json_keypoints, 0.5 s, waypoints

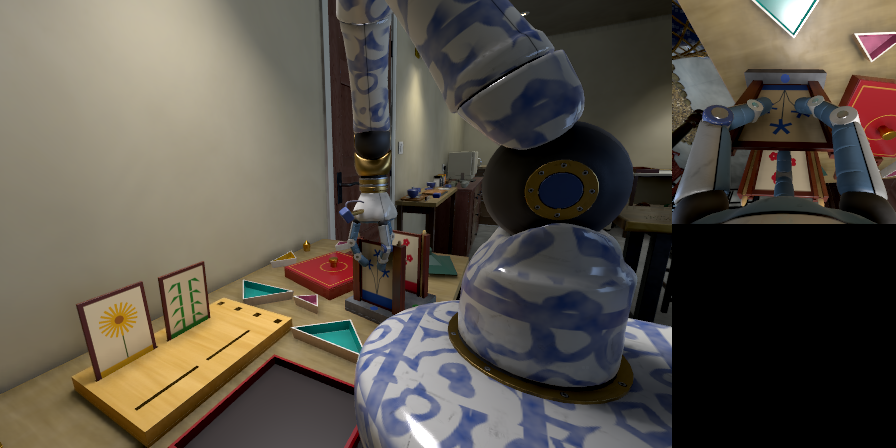R 327 -230 138, -3 0 -100, 73 -69 -2, 33, tips 0 -24 146, 20 11 147, -23 14 147. Base. Camera 93 342 364, 49 -84 -23, -87 -49 -3
{"arm": {"points": [331.0, -230.3, 258.1, 307.9, -211.6, 138.8, 346.7, -248.2, 137.5], "thumb": [0.0, -24.4, 146.5], "index": [19.7, 11.3, 146.9], "middle": [-23.1, 13.6, 146.6]}, "base": [0.0, 0.0, 0.000]}

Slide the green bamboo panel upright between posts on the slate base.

{"arm": {"points": [331.1, -230.3, 271.0, 307.1, -210.7, 151.7, 347.8, -249.0, 150.4], "thumb": [0.0, -25.6, 146.5], "index": [22.5, 12.8, 146.8], "middle": [-22.5, 12.7, 146.5]}}
